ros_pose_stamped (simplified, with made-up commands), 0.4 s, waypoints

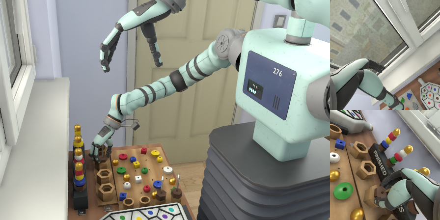R 469 -294 55, 0 0 -100, 92 39 0, 26, tips 13 19 104, 20 57 105, 5 57 105. L 482 83 530, 0 0 -100, -100 0 0, 81, tips 13 10 103, 18 -89 104, 3 -90 105. Base. Camera 637 590 705, -36 -82 -45, -93 37 8
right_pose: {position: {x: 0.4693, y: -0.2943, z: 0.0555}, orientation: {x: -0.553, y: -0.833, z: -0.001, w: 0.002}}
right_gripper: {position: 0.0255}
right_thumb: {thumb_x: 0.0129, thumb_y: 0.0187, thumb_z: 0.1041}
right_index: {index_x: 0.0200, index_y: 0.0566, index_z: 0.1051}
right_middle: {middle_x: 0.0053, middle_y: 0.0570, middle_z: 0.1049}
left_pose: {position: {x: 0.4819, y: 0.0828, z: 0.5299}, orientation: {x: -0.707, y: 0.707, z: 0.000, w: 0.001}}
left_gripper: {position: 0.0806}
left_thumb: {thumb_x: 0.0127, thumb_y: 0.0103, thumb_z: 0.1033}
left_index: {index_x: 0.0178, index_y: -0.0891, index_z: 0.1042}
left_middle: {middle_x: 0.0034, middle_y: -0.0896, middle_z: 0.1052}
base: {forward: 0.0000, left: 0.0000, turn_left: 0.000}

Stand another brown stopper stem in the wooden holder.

right_pose: {position: {x: 0.4697, y: -0.2945, z: 0.0550}, orientation: {x: -0.547, y: -0.837, z: 0.001, w: 0.003}}
right_gripper: {position: 0.0347}
right_thumb: {thumb_x: 0.0127, thumb_y: 0.0129, thumb_z: 0.1042}
right_index: {index_x: 0.0199, index_y: 0.0643, index_z: 0.1051}
right_middle: {middle_x: 0.0053, middle_y: 0.0639, middle_z: 0.1049}
left_pose: {position: {x: 0.4814, y: 0.0831, z: 0.5302}, orientation: {x: -0.707, y: 0.707, z: 0.001, w: 0.000}}
base: {forward: -0.0001, left: 0.0000, turn_left: 0.000}
